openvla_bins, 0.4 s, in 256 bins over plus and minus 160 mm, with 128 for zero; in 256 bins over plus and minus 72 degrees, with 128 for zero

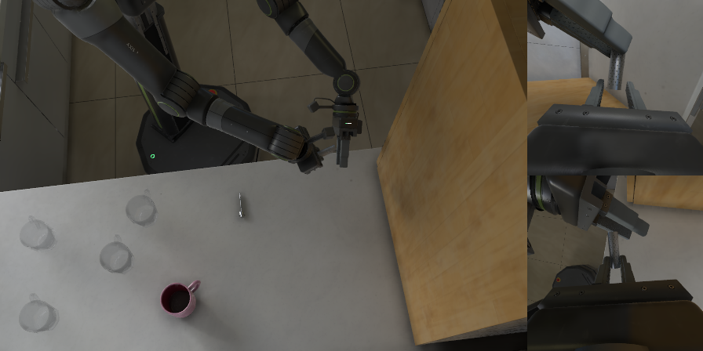R 142 -55 1339, 44 9 89, 36 89 -27, 17. L 210 -38 1353, -4 98 17, -4 -18 98, 40. Camera 1359, -4 -38 -93

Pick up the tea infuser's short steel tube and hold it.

147 113 126 128 126 121 0 128 128 128 128 128 128 93
